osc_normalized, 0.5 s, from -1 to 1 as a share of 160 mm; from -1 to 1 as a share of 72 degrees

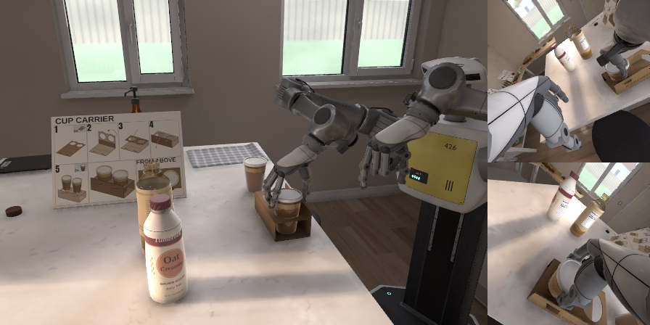R 675 -104 99, 1 0 -100, 93 -36 1, 75, tips 12 12 134, 26 106 137, 7 100 135, -11 98 131. L 608 120 217, 0 0 -100, -95 30 0, 53, tips 11 -3 134, 16 -98 136, 7 -47 80, -11 -44 71. Base. Camera 1289 545 540, -54 -76 -35, -81 58 -1

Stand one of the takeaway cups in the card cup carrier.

[0.000, 0.000, 0.000, 0.000, 0.000, 0.000, -0.76, -0.019, -0.102, -0.001, 0.004, 0.023, -0.009, -0.003, 0.055, 0.000, 0.000, 0.064, 0.000, 0.000, 0.000, 0.000, 0.000, 0.000, 0.000, -0.02, 0.000, 0.000, 0.000, 0.000, 0.000, 0.000, 0.000, 0.000, 0.000, 0.000, 0.000, 0.000, 0.000, 0.000, 0.000]
